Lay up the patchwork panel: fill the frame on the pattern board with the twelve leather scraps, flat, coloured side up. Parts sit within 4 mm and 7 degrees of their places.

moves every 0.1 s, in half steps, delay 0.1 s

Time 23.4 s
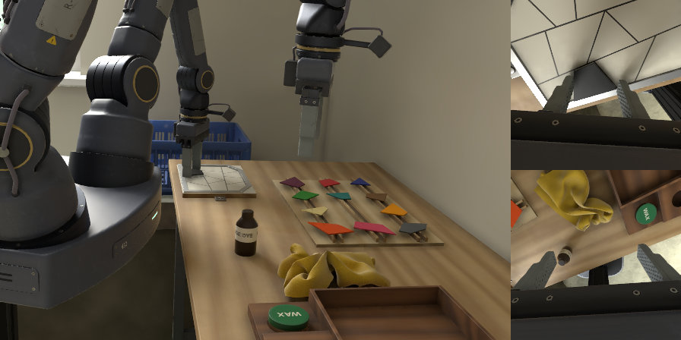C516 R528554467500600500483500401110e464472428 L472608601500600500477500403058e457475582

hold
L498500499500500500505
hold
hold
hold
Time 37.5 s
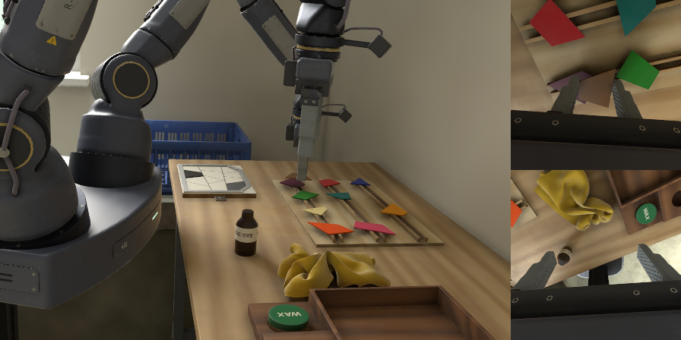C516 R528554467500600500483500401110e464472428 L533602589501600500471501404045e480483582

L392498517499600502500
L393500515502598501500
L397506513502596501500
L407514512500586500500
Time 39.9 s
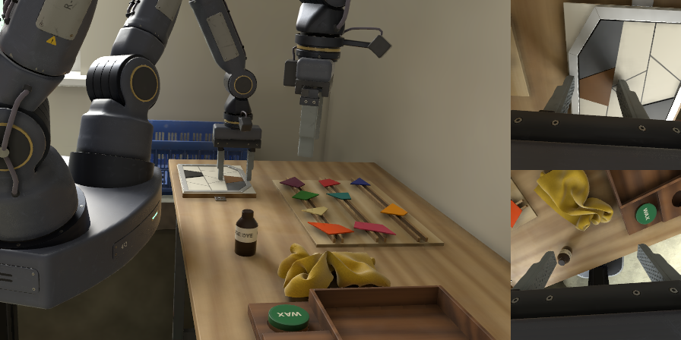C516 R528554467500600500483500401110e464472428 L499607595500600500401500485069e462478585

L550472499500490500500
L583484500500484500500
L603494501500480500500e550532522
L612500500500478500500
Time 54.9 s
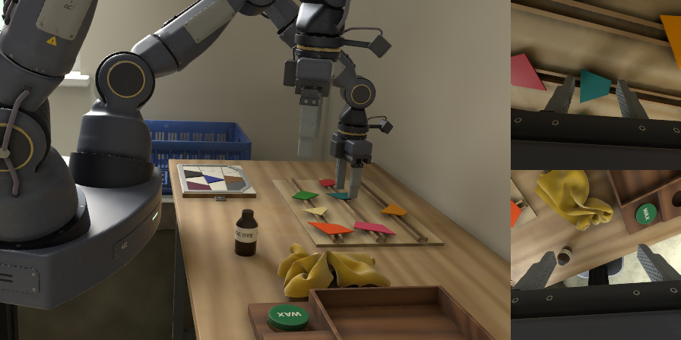C516 R528554467500600500483500401110e464472428 L563607576500600500532500405056e503498574

L498506499
L498500499
hold
hold
hold
L498498499500500500485
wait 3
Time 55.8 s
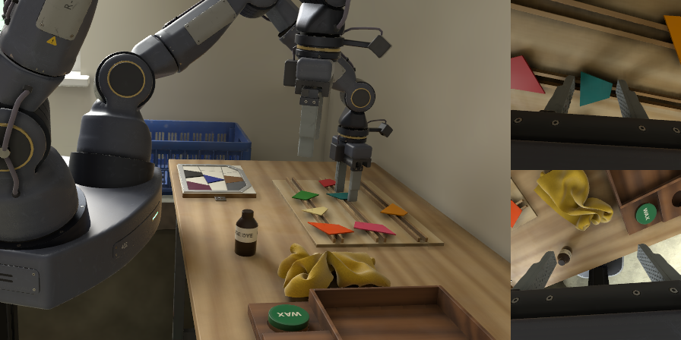C516 R528554467500600500483500401110e464472428 L563608576500600500532500405056e503499574

hold
hold
hold
hold
L497484498
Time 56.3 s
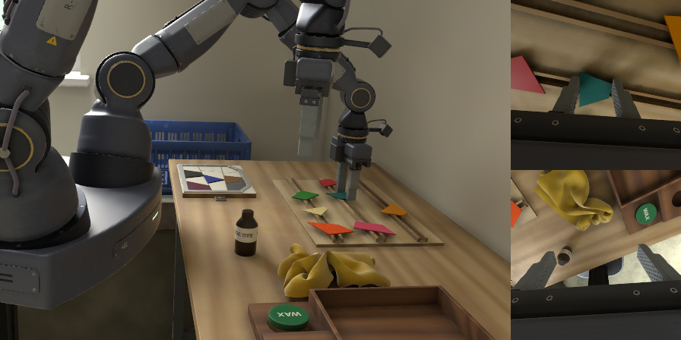C516 R528554467500600500483500401110e464472428 L563608576500600500532500405043e503499574

L493470500501504498500
L473464509501518498500
L449472520500534500500
L420482532500556500500
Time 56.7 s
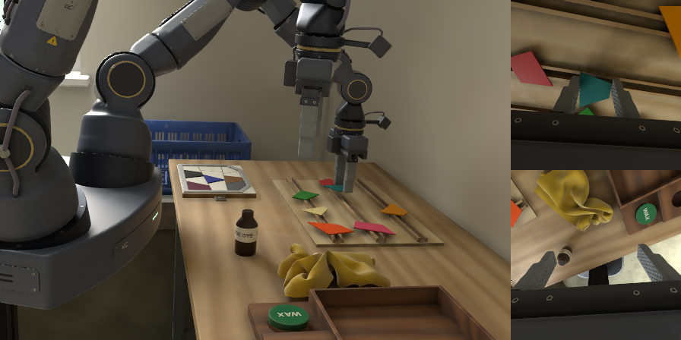C516 R528554467500600500483500401110e464472428 L558603578500600500520500402043e497493576

L401492541500572500500
L387496547500580500500
L386498549500582500500
L386498549502584501500
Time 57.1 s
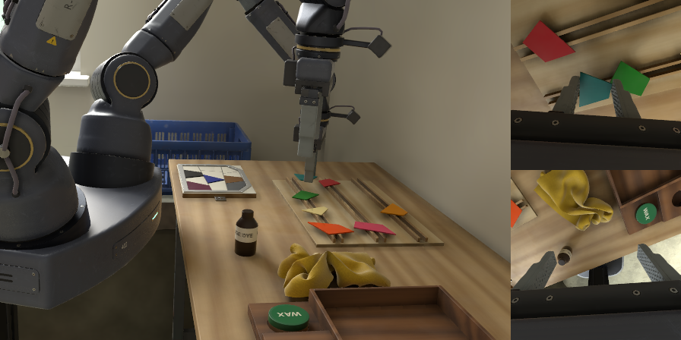C516 R528554467500600500483500401110e464472428 L537602588501600500467500406043e482486583

L385500548502584501500
L386500546500584500500
L388500545500582500500
L391506545502580501500
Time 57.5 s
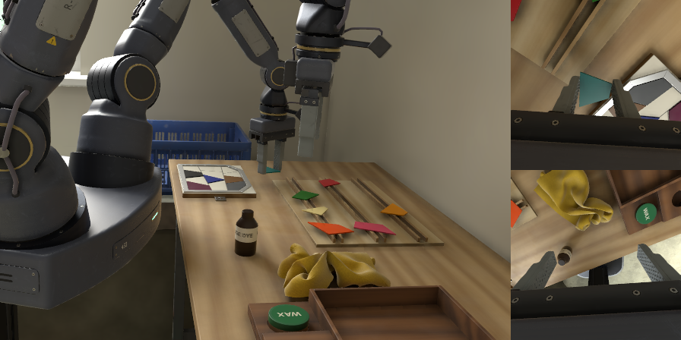C516 R528554467500600500483500401110e464472428 L514602598501600500420500440043e467481586

L397514544502576501500
L423522532499556502500
L452526519499534502500
L479522508500518500500
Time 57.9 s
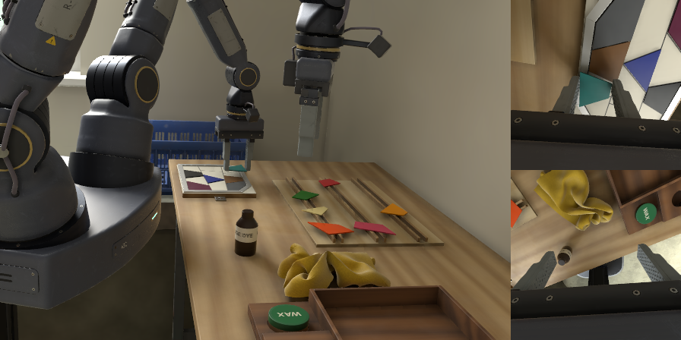C516 R528554467500600500483500401110e464472428 L497606605500600499403500478043e460481589

L492512502
hold
hold
hold
L498498499500500500505
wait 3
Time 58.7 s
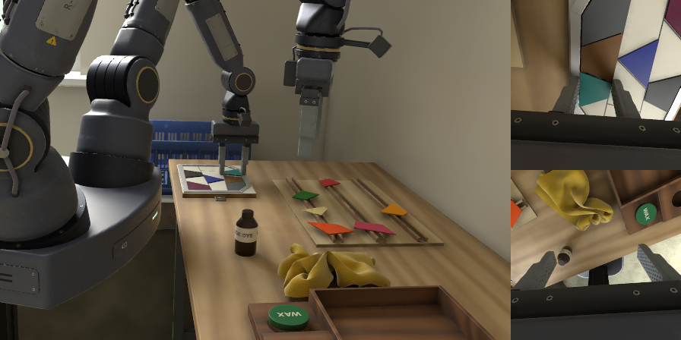C516 R528554467500600500483500401110e464472428 L497608605500600500402500481043e460481590

hold
hold
hold
hold
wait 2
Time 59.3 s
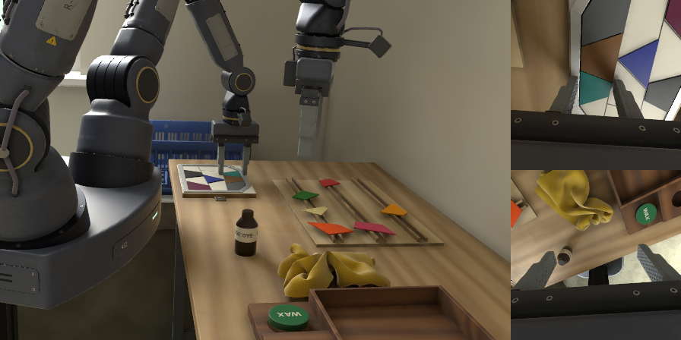C516 R528554467500600500483500401110e464472428 L497608605500600500402500481048e461481590

L499484497500500500524
L503470495500496500500
L519466481501484498500
L542472463500468500500
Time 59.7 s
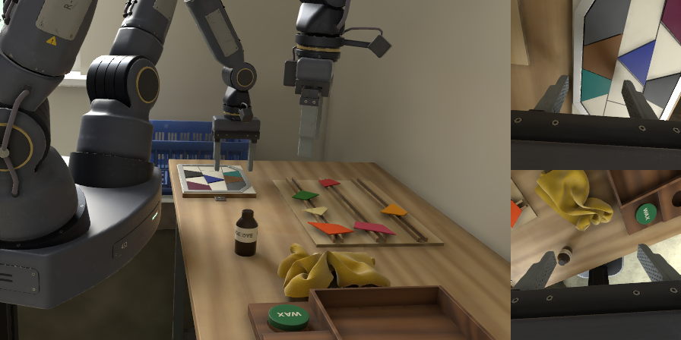C516 R528554467500600500483500401110e464472428 L498604604500600500403500476072e459479587

L568484441500448500500e531502491
L589494426500434500500
L598498420500426500500
L600498417500424500500
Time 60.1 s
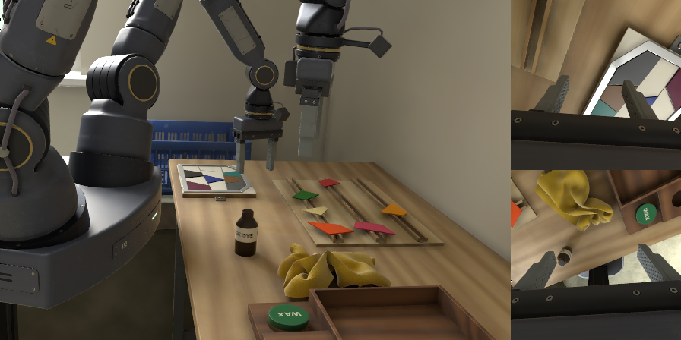C516 R528554467500600500483500401110e464472428 L516602590500600500422500438072e469480585

L598500420500426500500
L590504425500432500500
L567508443500448500500
L540510464500468500500
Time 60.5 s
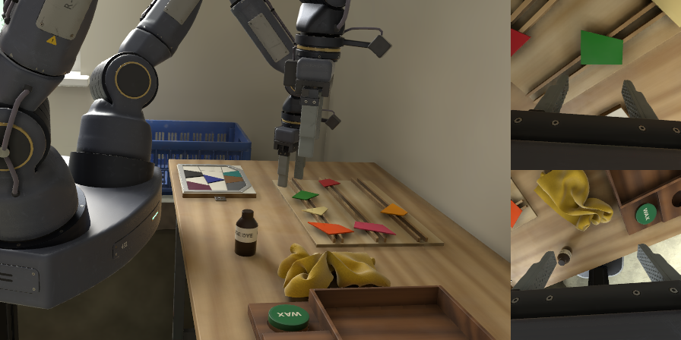C516 R528554467500600500483500401110e464472428 L534603575499600500458500409072e484485580

L517508485499484497500
hold
L498498499
hold
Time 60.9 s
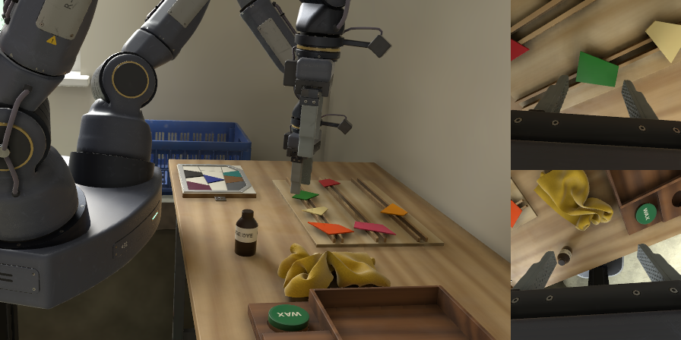C516 R528554467500600500483500401110e464472428 L537604573500600500465500406072e486486579

L498500499
L498508499
L498518499
L498518499
L498512499
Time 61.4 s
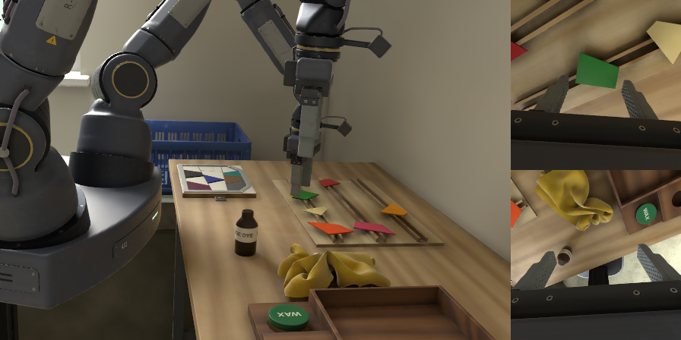C516 R528554467500600500483500401110e464472428 L537607573500600500465500406072e488487580

hold
hold
hold
L497498498500500500485
hold
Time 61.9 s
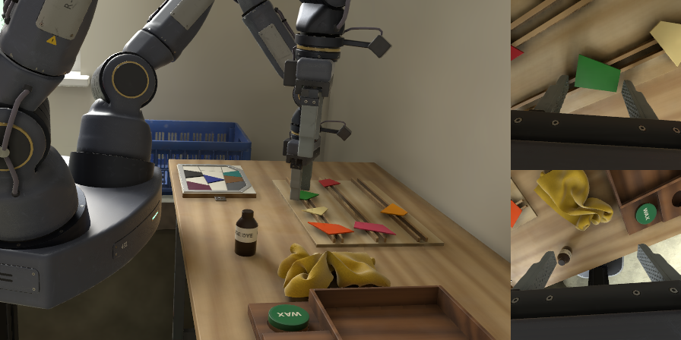C516 R528554467500600500483500401110e464472428 L537608573500600500465500406072e488488580

hold
hold
L498498499500500500497
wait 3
L497484501
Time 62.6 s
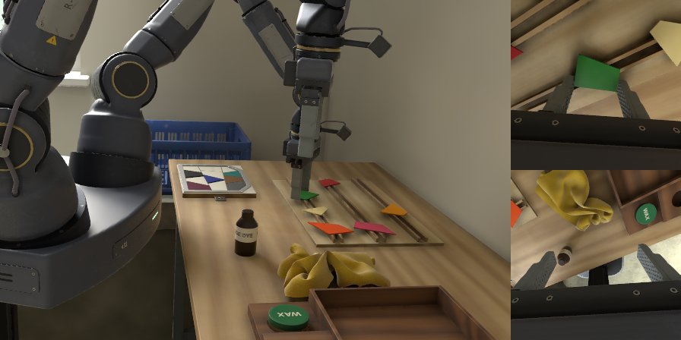C516 R528554467500600500483500401110e464472428 L537608573500600500465500406058e488488580

L493470503500502500500
L479466515500510500500
L458474533500520500500
L434484555500532500500
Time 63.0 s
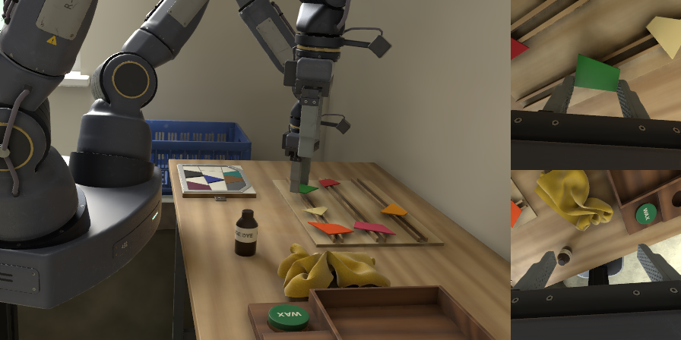C516 R528554467500600500483500401110e464472428 L534603576500600500460500408058e482484581

L416492570500540500500
L410498575500544500500
L407500576500546500500
L406498578500546500500
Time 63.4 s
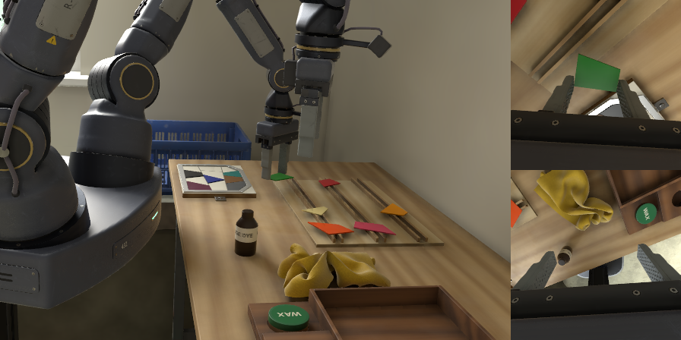C516 R528554467500600500483500401110e464472428 L515602592500600499433500426058e469480585

L405498579502546501500
L407498576503546499500
L407500576501546498500
L410506575500544500500
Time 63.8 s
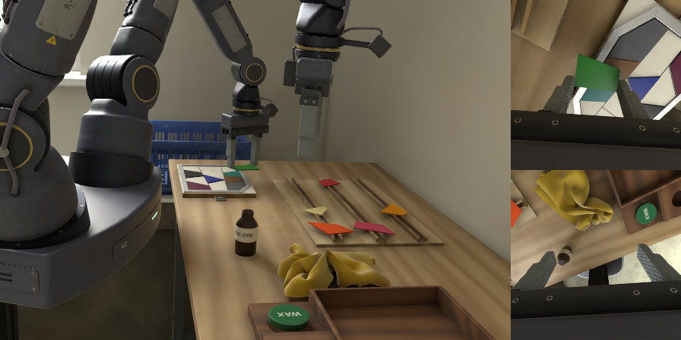C516 R528554467500600500483500401110e464472428 L498602607500600500414500448058e458478587

L417514571502542501500
L437522550502532501500
L460526529500520500500
L483520513
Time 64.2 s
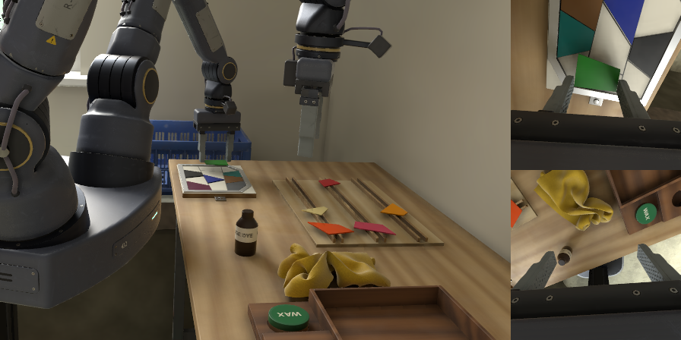C516 R528554467500600500483500401110e464472428 L483606619500600500404500472058e453481591

L492512505
L497502501502500501500
hold
hold
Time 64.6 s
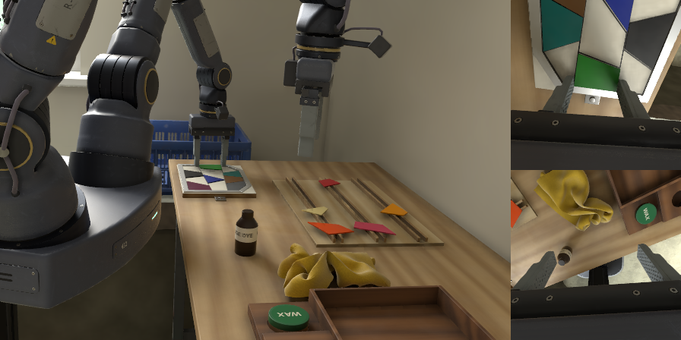C516 R528554467500600500483500401110e464472428 L481608621500600500403500474058e453482593

L499498497500500500505
hold
hold
hold
hold
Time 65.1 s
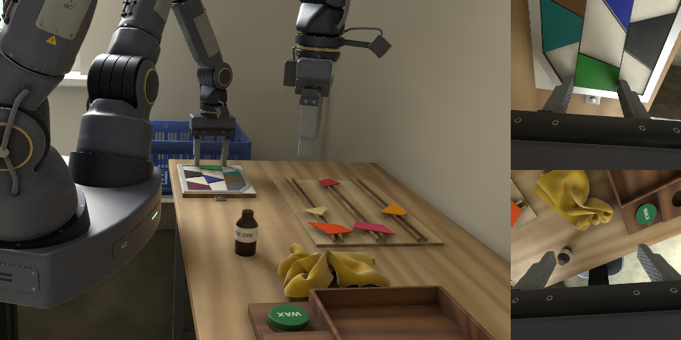C516 R528554467500600500483500401110e464472428 L482608620500600500403500474063e454482593

hold
hold
L498484499
L504470498
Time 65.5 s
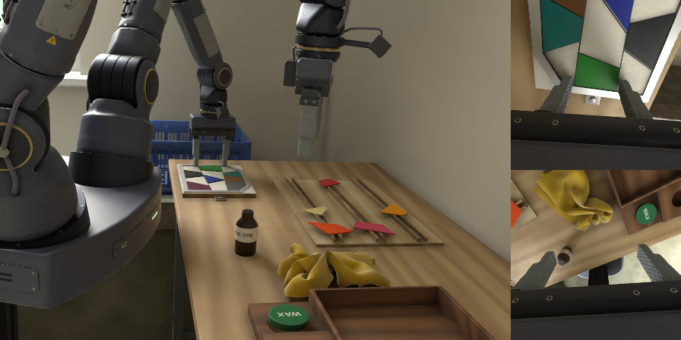C516 R528554467500600500483500401110e464472428 L482608620500600500403500474063e453481592

L524466492
L553474484501502498500e507496493
L586484476
L610492468500502500500
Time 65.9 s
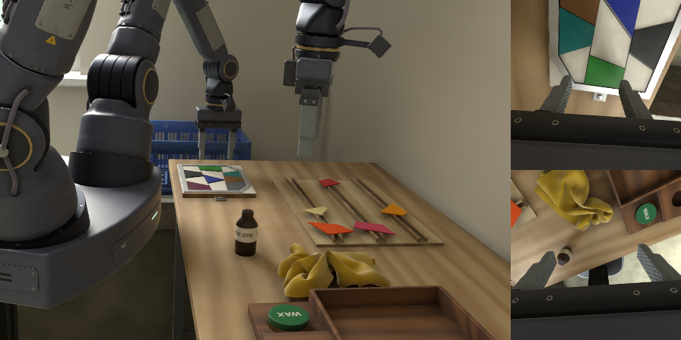C516 R528554467500600500483500401110e464472428 L489602619500600500403500475063e455480590

L622496464500502500500
L623498462500502500500
L625498463
L627498464500504500500
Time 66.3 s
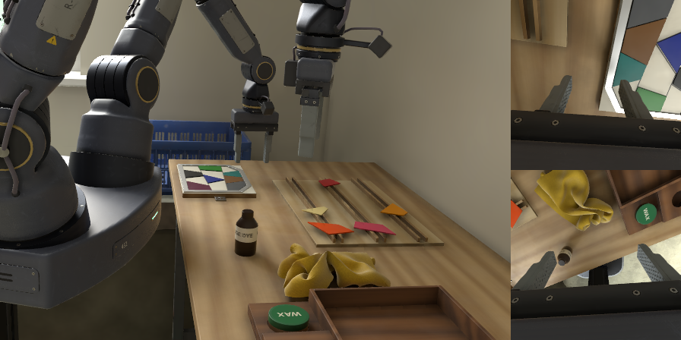C516 R528554467500600500483500401110e464472428 L515602612500600500403500476063e467486593

L627498464
L625500463
L620502464499502497500
L609504470
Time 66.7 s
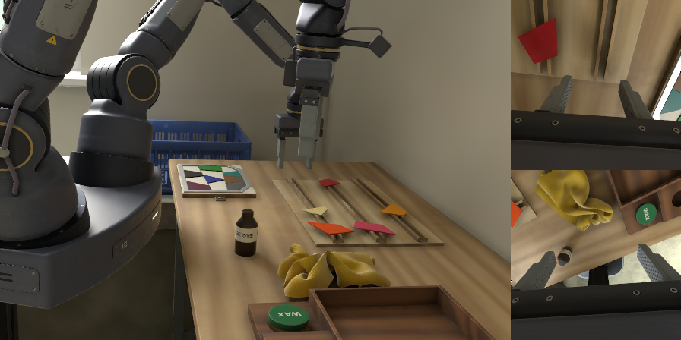C516 R528554467500600500483500401110e464472428 L541602604499600500403499477063e483495593

L583508477501502498500
L550510484
L521506492
hold
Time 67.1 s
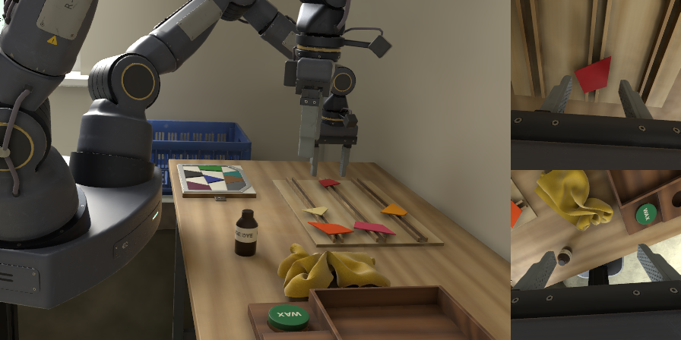C516 R528554467500600500483500401110e464472428 L557604600500600500402500479063e492502592

hold
hold
L498510499
L498520499
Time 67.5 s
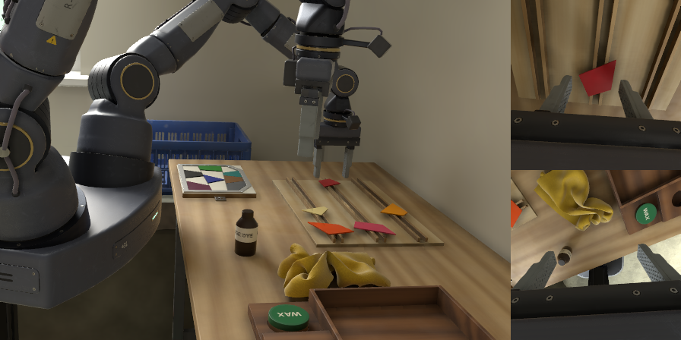C516 R528554467500600500483500401110e464472428 L557605600500600500402500479063e492502592

L498520499
L498510499
L497504498
hold
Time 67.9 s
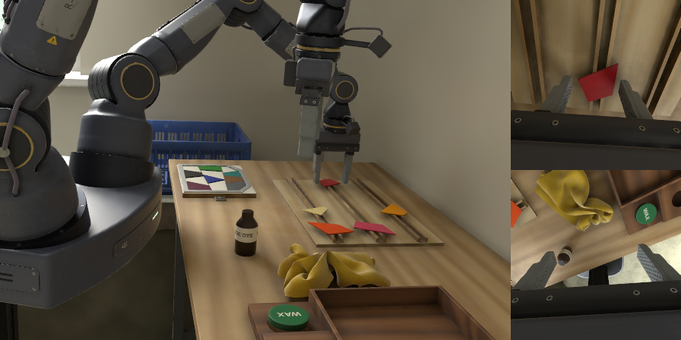C516 R528554467500600500483500401110e464472428 L557608600500600500402500479063e493504592

hold
hold
L498498499500500500484
hold
hold
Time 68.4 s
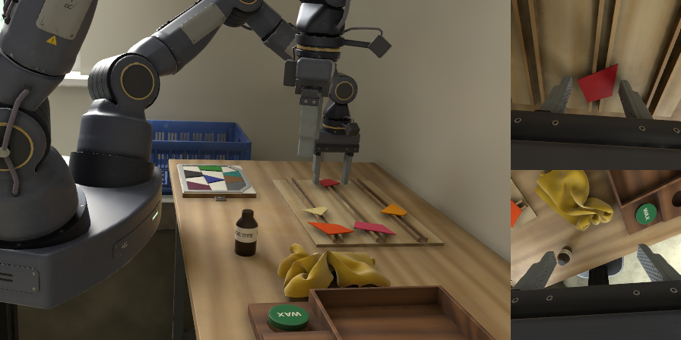C516 R528554467500600500483500401110e464472428 L557608600500600500402500479049e493504592

hold
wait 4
L498482499
L493468500500498500500
L472464503500490500500e472474503
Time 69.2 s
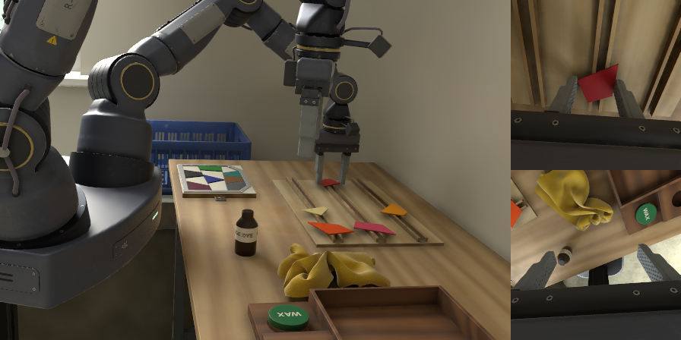C516 R528554467500600500483500401110e464472428 L557606600500600500402500479049e492502592

L444472507500480500500
L413484514500468500500
L392492517500460500500
L378496520500456500500
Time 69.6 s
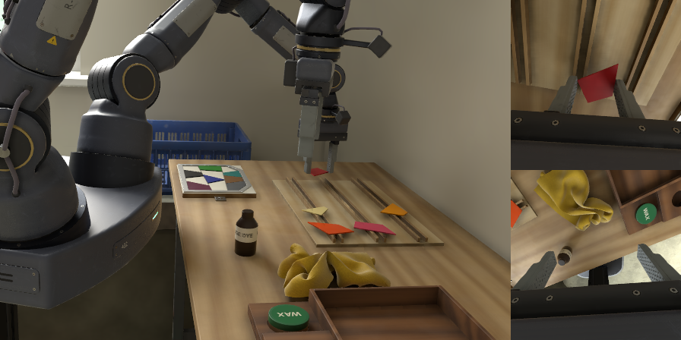C516 R528554467500600500483500401110e464472428 L544602602500600500407500462049e481493592

L374498520500454500500
L371498520500452500500
L374498520500454500500
L373498521500454500500
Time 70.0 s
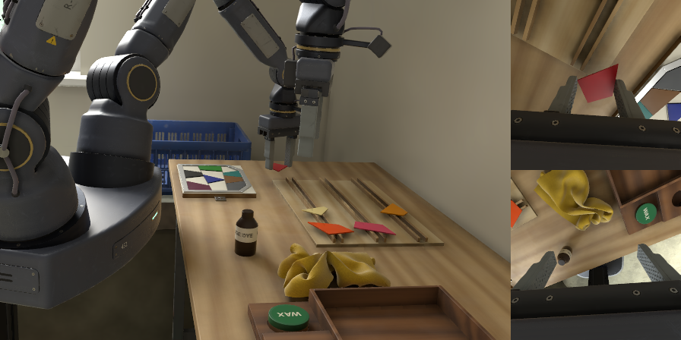C516 R528554467500600500483500401110e464472428 L518602607500600500425501434049e468483589

L374498520499452502500
L378500520499454502500
L376502521500454500500
L376506521500456500500
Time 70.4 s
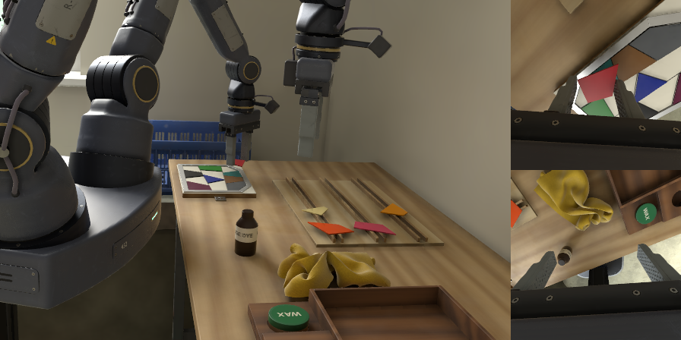C516 R528554467500600500483500401110e464472428 L493602611500600500451500413049e458477585

L389512518500458500500
L419522512500470500500
L448528507499482502500
L475522503499492502500
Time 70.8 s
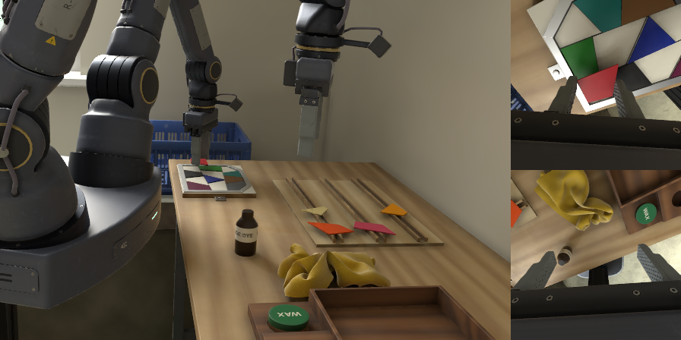C516 R528554467500600500483500401110e464472428 L472607615500600500476500403049e454477586

L490510501
hold
hold
hold
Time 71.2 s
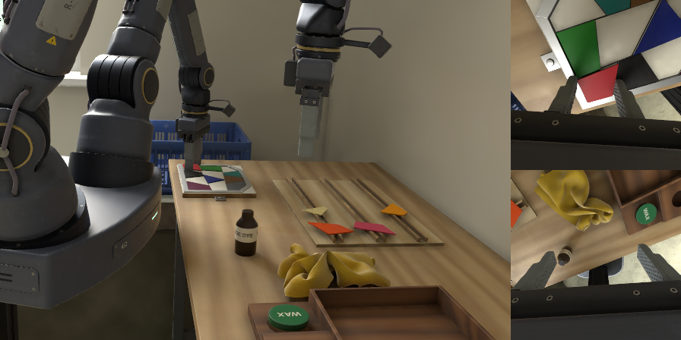C516 R528554467500600500483500401110e464472428 L471608615500600500477500403049e454478588

hold
L498500499500498500500
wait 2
L500498500
hold
